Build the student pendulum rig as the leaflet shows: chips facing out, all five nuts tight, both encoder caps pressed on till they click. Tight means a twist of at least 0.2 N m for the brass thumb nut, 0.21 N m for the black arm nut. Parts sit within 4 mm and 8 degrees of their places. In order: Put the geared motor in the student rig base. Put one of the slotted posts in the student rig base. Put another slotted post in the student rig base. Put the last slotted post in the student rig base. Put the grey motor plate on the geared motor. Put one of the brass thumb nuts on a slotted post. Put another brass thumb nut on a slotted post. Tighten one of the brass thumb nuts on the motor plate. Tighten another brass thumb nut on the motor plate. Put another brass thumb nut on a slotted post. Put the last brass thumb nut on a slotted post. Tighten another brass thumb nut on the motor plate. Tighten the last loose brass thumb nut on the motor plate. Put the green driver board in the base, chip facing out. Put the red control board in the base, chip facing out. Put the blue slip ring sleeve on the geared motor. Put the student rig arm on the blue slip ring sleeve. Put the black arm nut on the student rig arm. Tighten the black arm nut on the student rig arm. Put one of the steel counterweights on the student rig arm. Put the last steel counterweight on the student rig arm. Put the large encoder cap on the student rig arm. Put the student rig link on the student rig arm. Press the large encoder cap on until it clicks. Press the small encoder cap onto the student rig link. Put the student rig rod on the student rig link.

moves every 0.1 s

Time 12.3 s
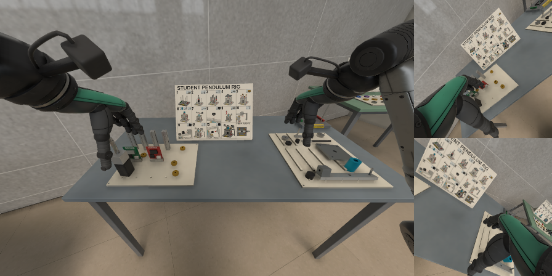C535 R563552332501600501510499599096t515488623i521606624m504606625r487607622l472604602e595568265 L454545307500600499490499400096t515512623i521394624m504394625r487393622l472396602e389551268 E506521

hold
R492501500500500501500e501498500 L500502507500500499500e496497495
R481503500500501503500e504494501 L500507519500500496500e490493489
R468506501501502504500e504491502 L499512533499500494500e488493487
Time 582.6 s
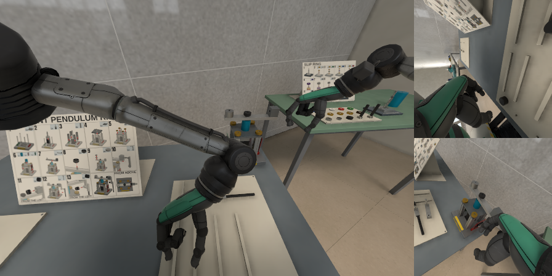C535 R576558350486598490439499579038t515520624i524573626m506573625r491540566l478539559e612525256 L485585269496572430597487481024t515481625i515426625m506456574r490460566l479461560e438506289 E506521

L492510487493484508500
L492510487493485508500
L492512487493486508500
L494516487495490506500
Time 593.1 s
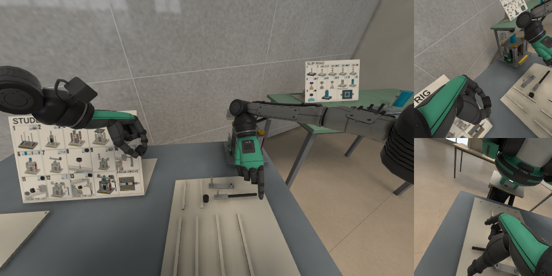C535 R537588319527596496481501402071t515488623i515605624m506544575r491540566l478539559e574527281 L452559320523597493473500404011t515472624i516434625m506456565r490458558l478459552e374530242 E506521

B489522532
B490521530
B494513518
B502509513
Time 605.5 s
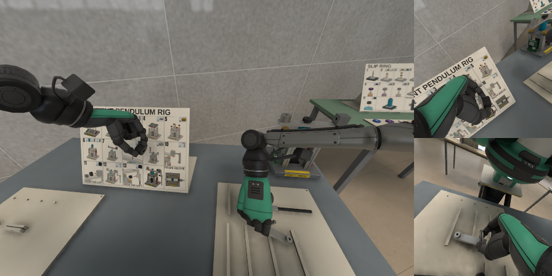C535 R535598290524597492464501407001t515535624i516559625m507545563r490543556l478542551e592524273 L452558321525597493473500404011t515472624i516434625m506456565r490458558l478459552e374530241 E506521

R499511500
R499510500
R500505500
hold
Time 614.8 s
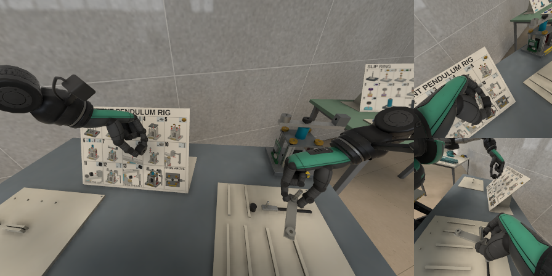C535 R549574294477592468410492543005t517533624i515561625m507545563r490543556l478542551e625528230 L452558321525597493473500404011t515472624i516434625m506456565r490458558l478459552e374531241 E506521

R507498501499519500500t500511497
R506498500499519500500
R506498500499519500500
R506498500499519500500
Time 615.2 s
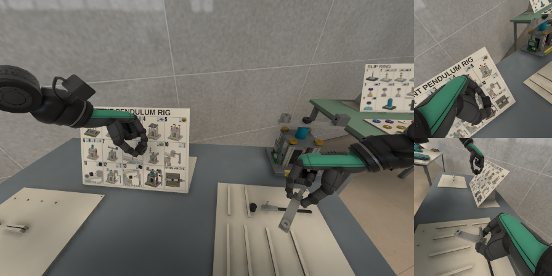C535 R551574295468591474426493567005t517533624i515561625m507545563r490543556l478542551e627532220 L452558321525597493473500404011t515472624i516434625m506456565r490458558l478459552e374531241 E506521

R506498501499519500500
R506498501499519500500
R506498500499519500500
R506498500498519500500
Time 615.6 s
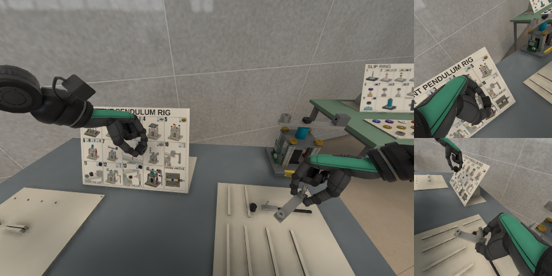C535 R554573295462591483447494585005t517533624i515561625m507545563r490543556l478542551e628536211 L452558321525597493473500404011t515472624i516434625m506456565r490458558l478459552e374530241 E506521

R506498500498519500500
R506499500498519500500
R506499500499519500500e497510486
R506498501499519500500e498511488
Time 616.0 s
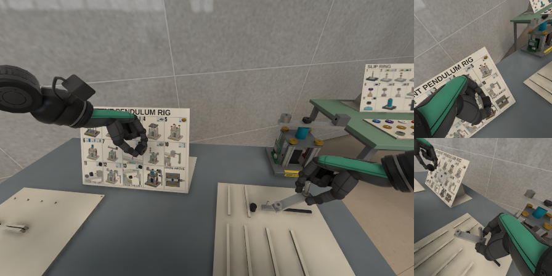C535 R556573296457590492473496596005t517533624i515561625m507545563r490543556l478542551e628540205 L452558321525597493473500404011t515472624i516434625m506456565r490458558l478459552e374530241 E506521

R506497501499519500500
R506498500498519500500t500511497
R505498500499518500500
R504499500499515499500
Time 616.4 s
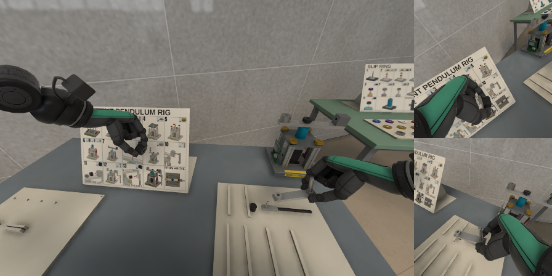C535 R559572296456590502500497600005t516533624i515561625m507545563r490543556l478542551e627543201 L452558321525597493473500404011t515472624i516434625m506456565r490458558l478459552e374530241 E506521

R504499501499512499500
R502499501499506500500
hold
hold
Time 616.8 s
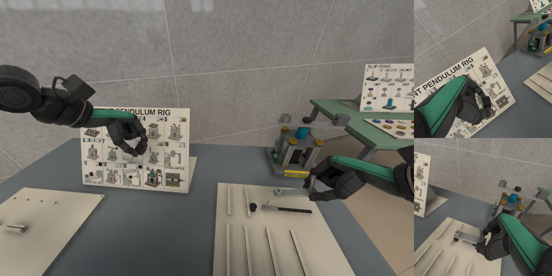C535 R560571297457590506511498599005t516533624i515561625m507545563r490543556l478542551e627543201 L452558321525597493473500404011t515472624i516434625m506456565r490458558l478459552e374530241 E506521

hold
hold
Rt500509497i502489496
Rt500508498i502491497
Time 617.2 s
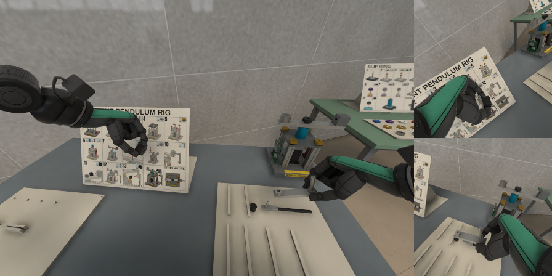C535 R560571297457590506510498599005t516533624i515561625m507545563r490543556l478542551e627543201 L452558321525597493473500404011t515472624i516434625m506456565r490458558l478459552e374530241 E506521

Rt499507499i501492498
Rt500506498i501494498m500500501r500500501l500500501
R501500499500501504500t501506498m500500502
R501500499501501508500i500495498r500499502l501499502
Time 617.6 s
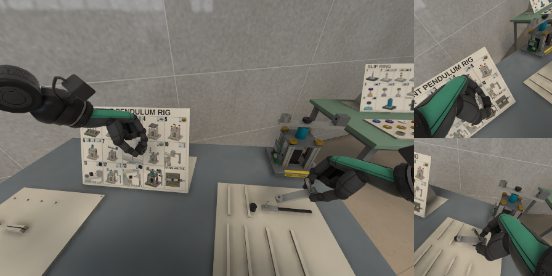C535 R560571297455589506511499599006t515532624i516561625m507545563r490543557l478542551e627543200 L452558321525597493473500404011t515472624i516434625m506456565r490458558l478459552e374530241 E506521

R501500499501500511500t501505499i500495499m500499502
R501501499502500514500m500499502r500499502l501499502
R502501499502500516500i501495499e493515483
R502501499502500517500m500500502
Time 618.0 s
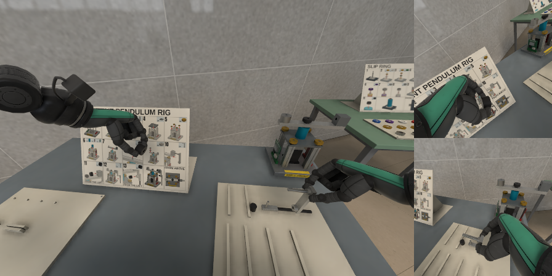C535 R560572297439579508511499599006t515532624i515561625m507544566r490542559l479540553e625548193 L452558321525597493473500404011t515472624i516434625m506456565r490458558l478459552e374530241 E506521

R502500500502500517500r500500501
R502501500502500517500
R502501500502499517500
R502502500502500517500e495506491
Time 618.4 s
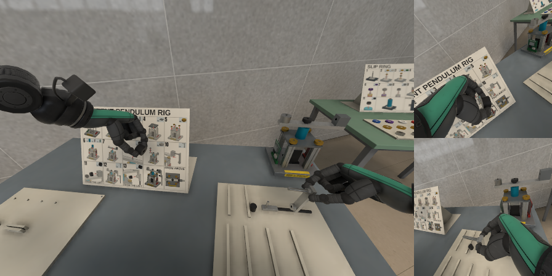C535 R560572297421561509511498599006t515532624i516561625m507544567r490542560l479540554e622553188 L452559321525597493473500404011t515472624i516434625m506456565r490458558l478459552e374531241 E506521

R501501500502500517500e497502491
R501502500502500516500
R501501500501500513500e498504496
R501500500501500510500t501505499i500496499m500500501l500500501
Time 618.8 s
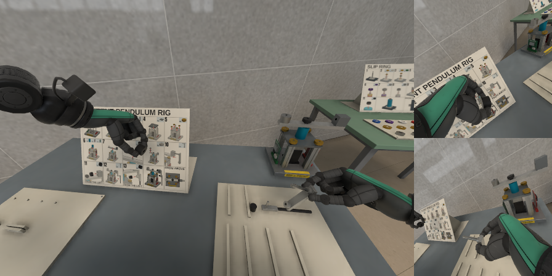C535 R560572297410542511511499599006t515532624i516561625m507544567r490542560l479540554e621554185 L452558321525597493473500404011t515472624i516434625m506456565r490458558l478459552e374530241 E506521

hold
hold
R500500499
hold
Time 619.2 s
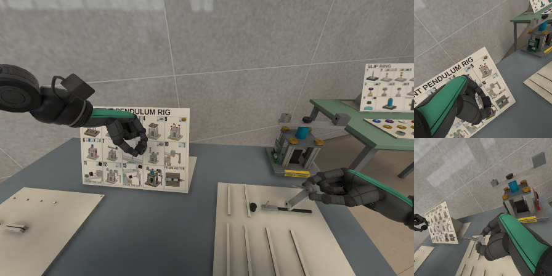C535 R560571297408538511511498599005t515532624i515561626m507544568r490542560l478540555e620555185 L452558321525597493473500404011t515472624i516434625m506456565r490458558l478459552e374530241 E506521

Rt501507498i501494498
Rt502511497i502489497m500500499l500500499
Rt502513496i502487496m500501498r500501498l500501498
Rt502513496m500500497
